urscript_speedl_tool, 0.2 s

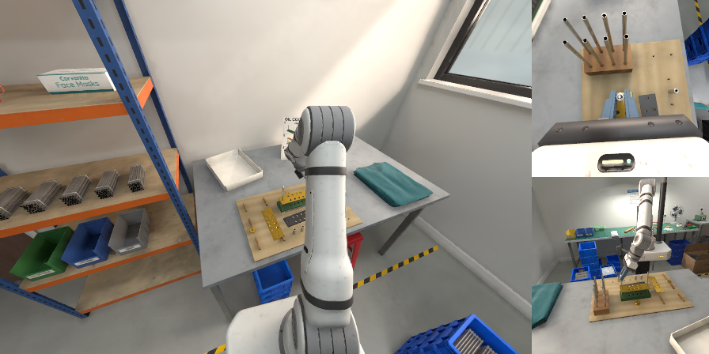R 225 582 667, 47 86 17, 35 0 -94, 13. Base. Camera 1559, 0 64 77, 100 0 0

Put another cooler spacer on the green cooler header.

speedl(in_tool([-0.076, 0.002, 0.132, 0.00, 0.00, 0.00]), a=5)
rq_move(239)
set_base([0.000, 0.000, 0.00])
